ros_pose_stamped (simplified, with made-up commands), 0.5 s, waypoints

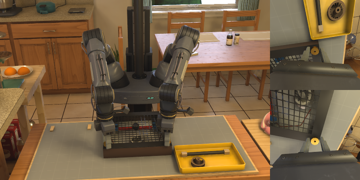R 622 -139 829, 0 0 -100, 93 36 0, 35. L 606 116 829, 0 0 -100, 99 -17 0, 35. Base. Camera 1688 1 1592, -90 -2 -44, -1 100 -2
right_pose: {position: {x: 0.6217, y: -0.1391, z: 0.8293}, orientation: {x: 0.565, y: 0.825, z: -0.001, w: 0.001}}
right_gripper: {position: 0.0354}
left_pose: {position: {x: 0.6061, y: 0.1159, z: 0.8289}, orientation: {x: 0.766, y: 0.643, z: -0.001, w: 0.001}}
left_gripper: {position: 0.0354}
base: {forward: 0.0000, left: 0.0000, turn_left: 0.000}

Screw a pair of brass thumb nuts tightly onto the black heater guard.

right_pose: {position: {x: 0.6216, y: -0.1396, z: 0.8288}, orientation: {x: 0.022, y: 1.000, z: -0.001, w: 0.001}}
left_pose: {position: {x: 0.6052, y: 0.1161, z: 0.8285}, orientation: {x: 0.294, y: 0.956, z: 0.000, w: 0.001}}
